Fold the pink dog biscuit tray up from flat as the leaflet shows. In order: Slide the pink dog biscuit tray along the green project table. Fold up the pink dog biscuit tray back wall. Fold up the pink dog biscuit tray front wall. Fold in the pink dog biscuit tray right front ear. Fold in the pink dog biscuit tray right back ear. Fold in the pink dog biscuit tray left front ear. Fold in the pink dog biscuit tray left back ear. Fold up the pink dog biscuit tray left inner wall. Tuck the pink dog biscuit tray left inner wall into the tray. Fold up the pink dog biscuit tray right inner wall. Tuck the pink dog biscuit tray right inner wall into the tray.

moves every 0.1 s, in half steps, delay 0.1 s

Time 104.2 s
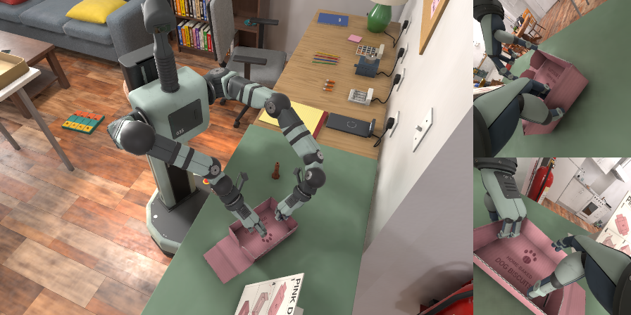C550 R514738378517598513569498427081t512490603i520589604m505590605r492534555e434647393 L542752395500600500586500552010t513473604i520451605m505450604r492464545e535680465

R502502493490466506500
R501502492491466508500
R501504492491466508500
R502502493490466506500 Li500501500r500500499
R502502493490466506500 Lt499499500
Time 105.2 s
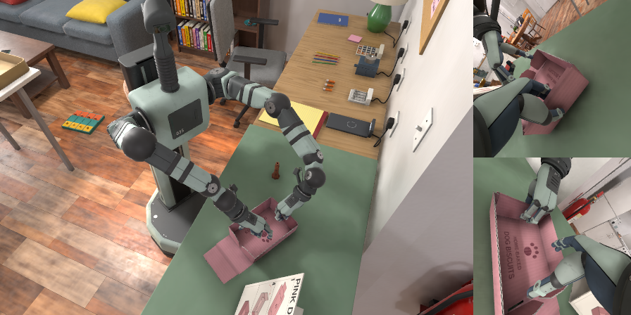C550 R515745374500600501597500476081t512490603i520589604m505590605r492534555e436653390 L542752395500600500586500552010t513473604i520451605m505450604r492464544e535680465

R498572501 Lt500498499
R498556501e517544483
R498538501e510534487 L498498504500498500500
R498522501 L497498505500490500500i500502499
R495522504m500501501 L497498505500482500500
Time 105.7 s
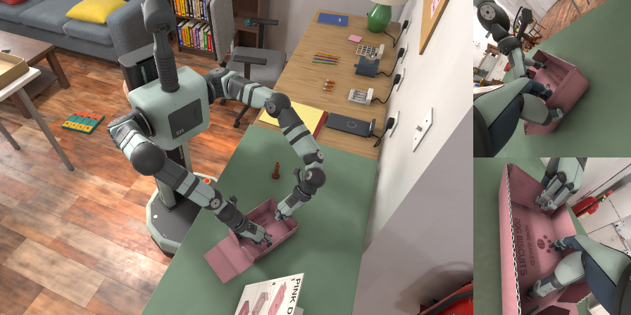C550 R515757373502600500597498477081t512490603i520589604m505589604r492534555e439661387 L542752396500600500584500554010t513473604i519451605m505450604r492464545e535679465

L498500504500478500500t501498500
Rt501500500 L500500503500478500500i501501500
Rt501500500
R494520502 L501500502500496500500
Rm501502502
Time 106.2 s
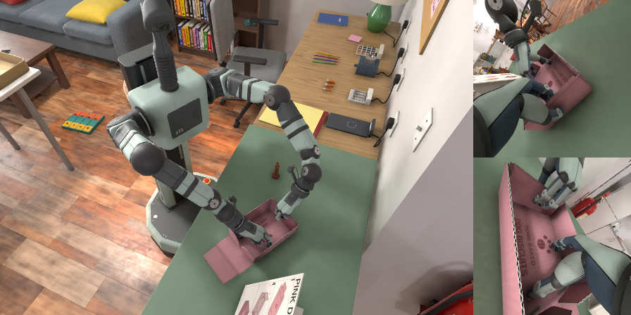C550 R515758373503600499597497477081t512489603i520589604m505588604r492534555e439662386 L542752396500600500576500565009t513473604i521451605m505450604r492464545e535673467

Rm501503502 Lt500501501i499500500m501502501r500503510
Li499499500m501503501
Rt501501500 L500502500t500502500m500504500
Rm500504501 Lt501493498i499503499m500502498
Rt501501500 Lt502480493i499510497m499507496r500499499
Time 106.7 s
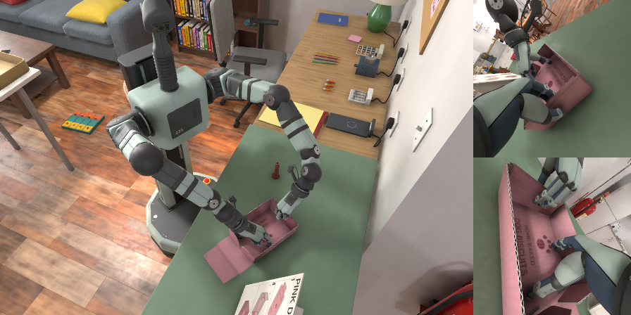C550 R515757373504600499597496476081t513489603i520589604m506588605r492534555e439662386 L542752396500600500576500565009t513473604i520451605m505452605r492467554e535673467

Rm500504501 Lt504470486i498515494m499512493r500500498
Lt504470485i498513494m499513493r500500498
Rt501501500m500505500 L499502498t504471485i497512495r500500498
Rt501502500 Lr500500498
L499504498r500500498
Rt501504501m501505501 Li497512494r500500498
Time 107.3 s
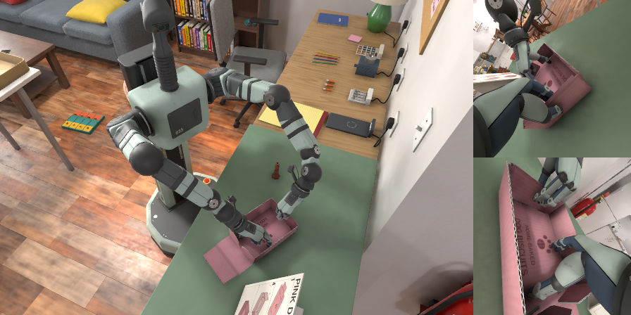C550 R515757373503600499597496476081t513490602i520589604m505589605r492534555e439662386 L542752397500600500576500565000t513468603i519456604m505455603r492466550e535674467

Rt502504501 Lr500500498
Rm501505501
hold
Li500513494m499510495r500499499
Rm500506499
hold
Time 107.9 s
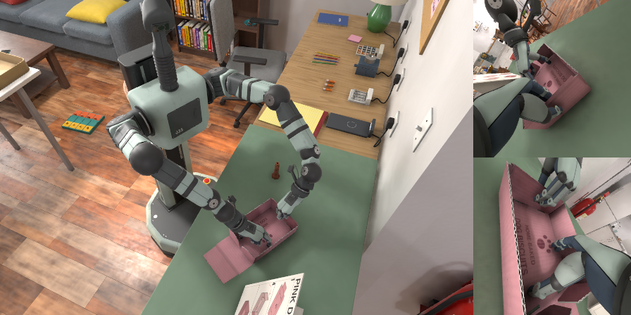C550 R515757373503600499597496476081t513491603i520589604m505589606r492534555e439662386 L542752397500600500576500565000t511468603i514456604m503455603r492465548e535674467

hold
Rt501503500 Li502513493r500499499
hold
hold
Lt504472485i498512494
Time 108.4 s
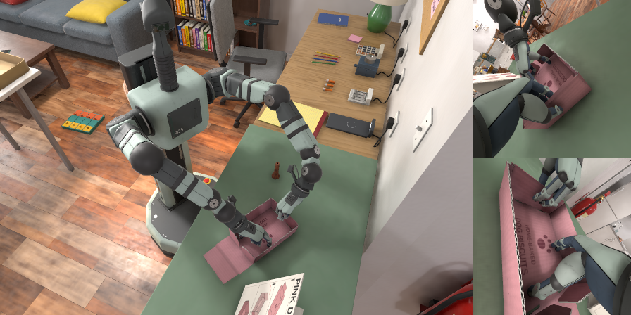C550 R515757373503600499597497477081t513491602i520589604m505591605r492534555e439662386 L542752397500600500576500565000t512469603i520457604m502455603r492464547e535674467

Rm501504500
hold
hold
hold
Rm500503501
Rt500503501
hold
hold
hold
hold
hold
Lt504471484i494513493
hold
hold
hold
Rt500503500
hold
hold
Li494514492
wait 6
L503508500
L504512502t502477489i496512494m502506497
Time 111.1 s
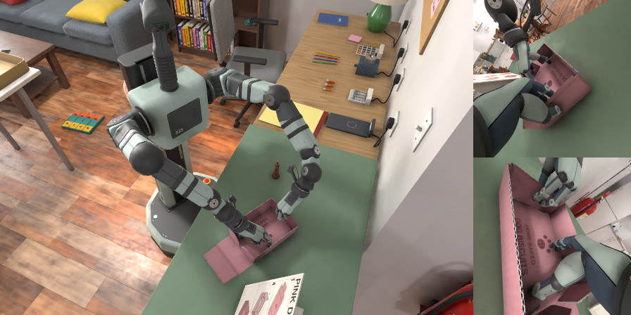C550 R515757373503600499597497476081t513492602i520589604m505590605r492534555e439662386 L542752397500600500576500565000t512468603i521457604m502455603r492464547e535674467

L504516502t502482492i496510495m503504498
L504522502t501485494i497508496m502503499
Rt499502500m501502500 L504526502t500488496i498506498m501501501
L504530502t500490497i500504499m500500501
L503532503t501492498i500502500m500502499
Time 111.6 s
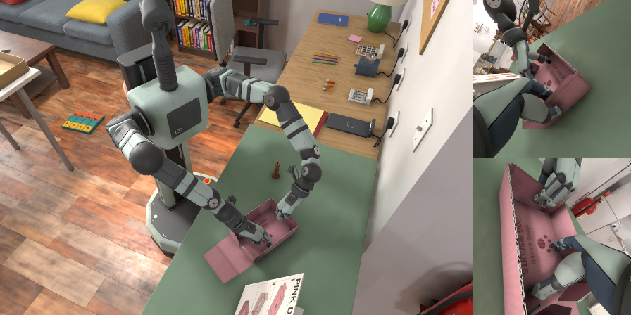C550 R515757374503600499597497476081t513492602i520589604m505591605r492534555e439662386 L542753396501600498576500565002t512469604i519456604m505454605r492464546e535675466

R498520501502498506500 L504532505t502492498
Lt502493498i500501500m500501499
Rm501500501 L504530505
Lt501493498
hold
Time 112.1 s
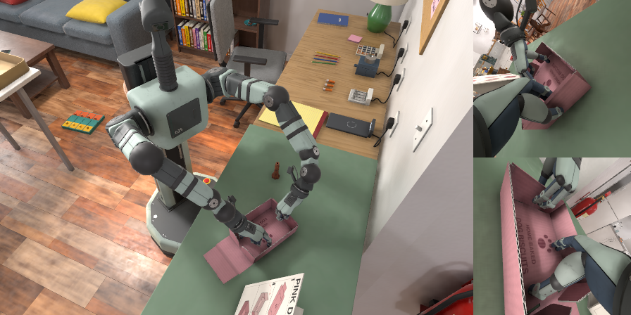C550 R515757373502600499597498477081t513493602i520589604m505591605r492534555e440662386 L542753396502600498576500565003t512471604i519456605m505454604r492464545e535675466

Rm501499501
Lt501493498i500500499
hold
Lr499500503
Rm501498501 Lm500499500
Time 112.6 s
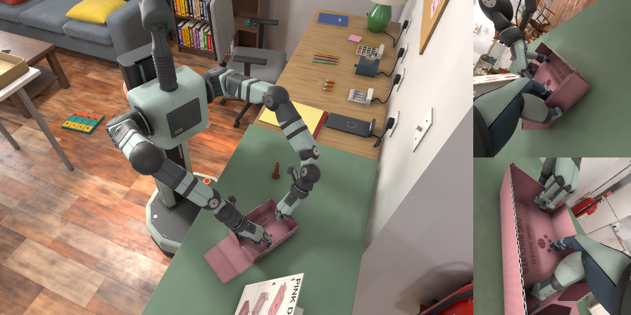C550 R515757373502600499597497477081t513492602i520589604m505591605r492534555e440662386 L542754396502600498576500565004t512471604i519455604m505454604r492464545e535675466

hold
hold
Li500501500
Rm501497502
hold
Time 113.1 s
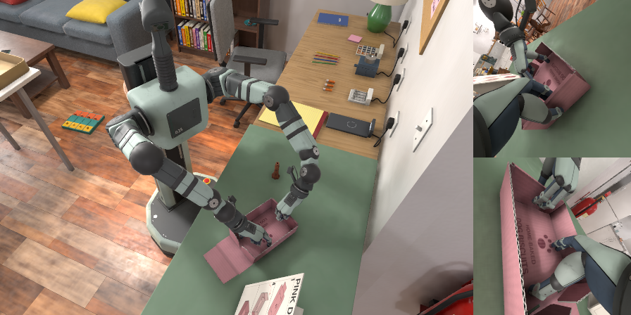C550 R515757373503600499597497477081t513492602i520589604m505591605r492534555e440662386 L542754396502600497576500565004t512471604i520455604m505454604r491464545e535675466

hold
hold
hold
Rm501497501
Rm502496501
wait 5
Rt498502501m501495502
hold
hold
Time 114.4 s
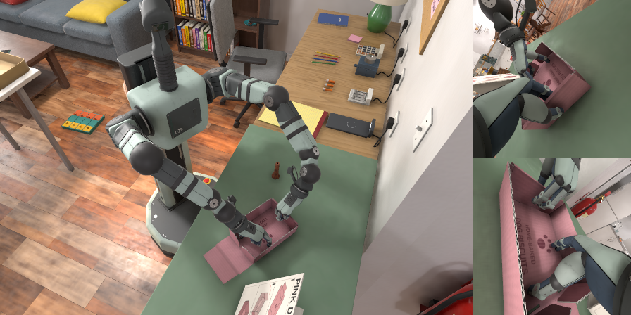C550 R515757373503600499597497477081t513492603i520589604m505590605r492534555e440662386 L542754396502600497576500565004t512471604i520455604m505454604r491464545e535675466

Rt498502500
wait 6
Rm501495501
hold
hold
hold
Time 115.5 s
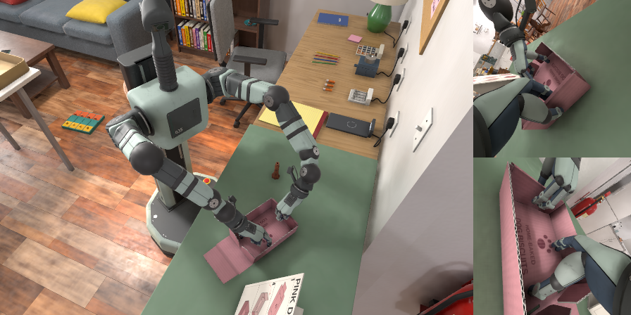C550 R515757373503600499597497477081t513492602i520589604m505590605r492534555e440662386 L542754396502600497576500565004t512471604i520455604m505454604r491464545e535675466

Rm502494502
hold
hold
hold
hold
hold
hold
hold
hold
Rm501493502
hold
Rt498502500
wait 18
Rm502493502
L505528506
L505530506
L507532508
